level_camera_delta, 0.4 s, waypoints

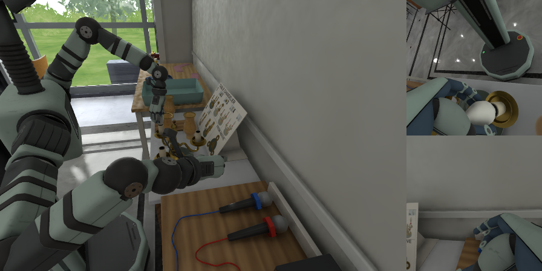R 24 360 423, 0 57 82, 100 -1 0, 47, tips 12 -1 104, 12 79 105, 5 36 62, -9 34 55. L -203 444 828, 16 93 34, 38 -38 85, 39, tips 13 -12 105, 21 -64 105, 6 -65 105, -8 -36 47. Base. Camera 648, 1 55 83, 100 -1 0

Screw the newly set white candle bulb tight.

R500500500500500500499t500499500i500500500m500500500 L502499501499399499505t499502500i499496500m500496500r500502508 B500500500
